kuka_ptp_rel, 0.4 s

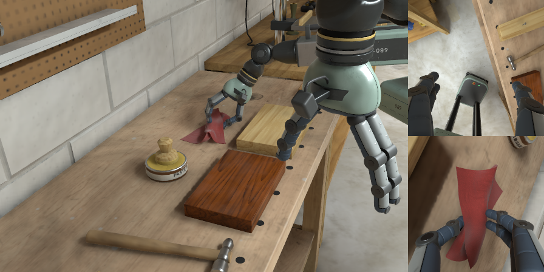R joints 39 82 59 19 -51 -34, 556 -503 32, 57 -13 -81, 79 -18 58, 34, tips 0 -26 146, 12 25 147, -12 25 147. L joints 6 113 267 0 -113 106, 680 234 316, 0 0 -100, 37 -93 0, 126, tips 0 75 145, 12 -74 147, -12 -74 147. Torso joints 664. Camera 969 612 615, -28 -84 -47, -94 34 -5

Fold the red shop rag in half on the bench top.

R: PTP_REL {A1 -0.38, A2 1.38, A3 7.8, A4 -0.59, A5 -1.18, A6 1.03}
R: GRIP(34.1)
